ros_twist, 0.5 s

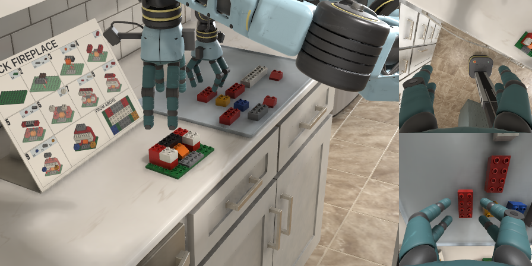R 443 -467 966, 0 0 -100, -90 43 0, 50, tips 19 -33 131, 19 33 131, -19 34 131, -19 -34 131. L 452 290 1274, 0 0 -100, 0 -100 0, 112, tips 19 66 131, 19 -66 131, -19 -66 131, -19 66 131. Base. Camera 315 1206 1726, 8 -87 -48, -100 -8 -1

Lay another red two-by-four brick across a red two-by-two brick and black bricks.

right_twist: {linear: {x: 0.000, y: 0.001, z: -0.044}, angular: {x: 0.00, y: 0.00, z: 0.00}}
right_gripper: {position: 0.038}
right_thumb: {thumb_x: 0.000, thumb_y: 0.014, thumb_z: 0.000}
right_index: {index_x: 0.000, index_y: -0.013, index_z: 0.000}
right_middle: {middle_x: 0.000, middle_y: -0.015, middle_z: 0.000}
right_ring: {ring_x: 0.000, ring_y: 0.016, ring_z: 0.000}
left_twist: {linear: {x: 0.000, y: 0.000, z: 0.000}, angular: {x: 0.00, y: 0.00, z: 0.00}}
left_gripper: {position: 0.112}
left_thumb: {thumb_x: 0.000, thumb_y: 0.000, thumb_z: 0.000}
left_index: {index_x: 0.000, index_y: 0.000, index_z: 0.000}
left_middle: {middle_x: 0.000, middle_y: 0.000, middle_z: 0.000}
left_ring: {ring_x: 0.000, ring_y: 0.000, ring_z: 0.000}
cmd_vel: {linear: {x: 0.000, y: 0.000}, angular: {z: 0.000}}
